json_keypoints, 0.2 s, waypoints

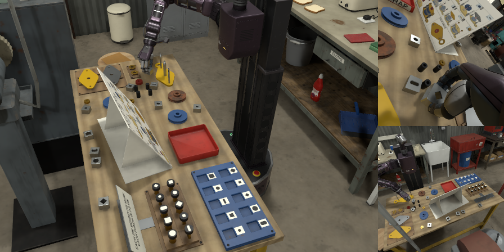R 471 -115 908, -1 -1 -100, 69 72 -1, 30, tips 13 17 104, 20 60 105, 5 60 105, -8 35 47, -18 35 43. Base. Camera 782 1408 1843, -25 -72 -65, -95 32 1
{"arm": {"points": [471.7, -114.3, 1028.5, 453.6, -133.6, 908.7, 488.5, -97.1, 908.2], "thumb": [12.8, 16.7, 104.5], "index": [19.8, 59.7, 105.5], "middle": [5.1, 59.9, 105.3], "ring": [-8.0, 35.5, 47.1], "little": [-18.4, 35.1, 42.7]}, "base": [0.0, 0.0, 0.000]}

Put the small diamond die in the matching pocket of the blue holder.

{"arm": {"points": [480.6, -58.7, 1028.0, 468.5, -71.8, 907.9, 493.8, -46.2, 908.0], "thumb": [14.9, 41.3, 97.4], "index": [19.0, 47.2, 102.4], "middle": [4.9, 48.0, 101.3], "ring": [-8.1, 35.6, 46.9], "little": [-18.1, 35.1, 42.7]}, "base": [-0.1, 0.2, 0.000]}
